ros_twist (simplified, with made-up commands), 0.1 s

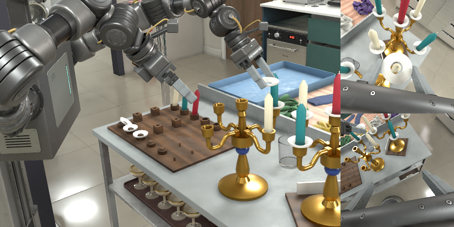R 498 -278 525, 55 30 -78, 39 -92 -8, 110. L 737 9 430, 54 -26 -80, -44 -90 -1, 65. Camera 542 -1300 889, -6 92 -39, 100 4 -7

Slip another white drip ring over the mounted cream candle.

right_twist: {linear: {x: 0.000, y: 0.000, z: 0.000}, angular: {x: 0.00, y: 0.00, z: 0.00}}
right_gripper: {position: 0.110}
left_twist: {linear: {x: 0.011, y: -0.020, z: -0.033}, angular: {x: 0.00, y: 0.00, z: 0.00}}
left_gripper: {position: 0.062}
